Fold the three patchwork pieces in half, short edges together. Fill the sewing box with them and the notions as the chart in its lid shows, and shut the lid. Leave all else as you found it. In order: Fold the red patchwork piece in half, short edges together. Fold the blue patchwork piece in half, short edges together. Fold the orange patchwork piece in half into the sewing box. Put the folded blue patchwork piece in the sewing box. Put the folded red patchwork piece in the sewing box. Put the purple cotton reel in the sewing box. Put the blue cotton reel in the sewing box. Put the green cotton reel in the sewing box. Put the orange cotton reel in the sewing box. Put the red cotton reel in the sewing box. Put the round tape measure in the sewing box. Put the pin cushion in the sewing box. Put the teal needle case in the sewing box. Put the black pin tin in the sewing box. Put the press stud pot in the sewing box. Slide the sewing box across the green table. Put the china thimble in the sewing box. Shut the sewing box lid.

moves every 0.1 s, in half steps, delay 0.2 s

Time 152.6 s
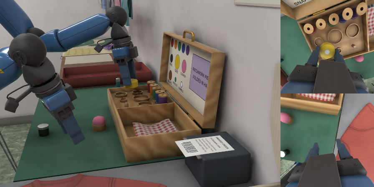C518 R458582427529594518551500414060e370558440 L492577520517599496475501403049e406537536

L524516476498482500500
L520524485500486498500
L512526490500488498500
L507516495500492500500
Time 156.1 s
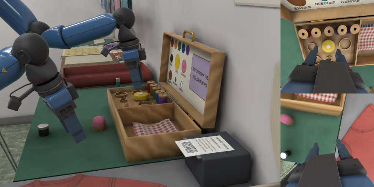C518 R459583432529594516549500413060e370558440 L496576518519598499493500400060e409535534

R510500573499514504500 L467496595501496494492
R510498571499514504500 L469498596499496496488
R510500569499512504500 L469498596499496496500
R509500567499510504500 L469500596502498498497
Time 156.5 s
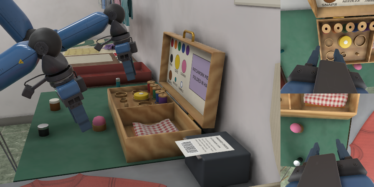C518 R461582448527596511540500408057e371558440 L490575538523597499497500400045e400542543

R509502563499510504500 L467504597
R508504561499510506500 L469506596
R506504562499508506500 L469510596
R506506560501508504500 L469514594500500500496
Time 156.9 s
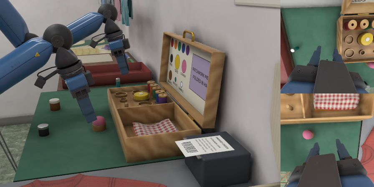C518 R463583462524597508532499405057e377557441 L483576559524597500498500400042e394546551

R505510556501508504500 L469518594
R505512554499506504500 L471522594
R504518550498506502500 L474530587
R506522546500506502500 L476536577
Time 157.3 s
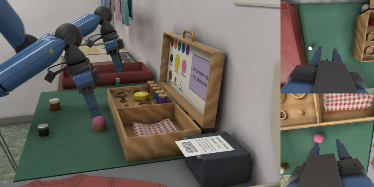C518 R464585475521598505527499404057e382557445 L476580580524597499497500400038e389547558

R505524528 L486534549
R502526510 L493530521
R500528502 L499528506
R500532500 L501530504
